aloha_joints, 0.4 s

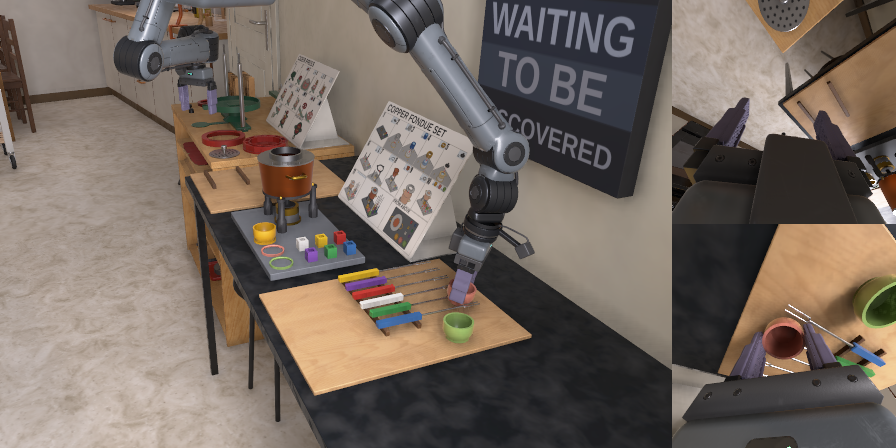R joints 12 69 -64 57 -44 14 -48, 198 -628 41, -9 16 -98, -86 -50 0, 53. L joints -35 -11 33 130 64 -101 -66, 100 430 196, 0 0 -100, 50 -87 0, 94. Torso joints 583. Base. Camera -572 -1331 633, 51 76 -41, 83 -56 1
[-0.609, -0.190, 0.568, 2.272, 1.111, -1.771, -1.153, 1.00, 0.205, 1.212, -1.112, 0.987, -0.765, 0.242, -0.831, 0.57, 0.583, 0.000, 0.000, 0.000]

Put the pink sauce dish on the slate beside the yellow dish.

[-0.609, -0.191, 0.567, 2.272, 1.111, -1.770, -1.153, 1.00, 0.186, 1.263, -1.095, 1.062, -0.765, 0.234, -0.800, 0.48, 0.583, 0.000, 0.000, 0.000]
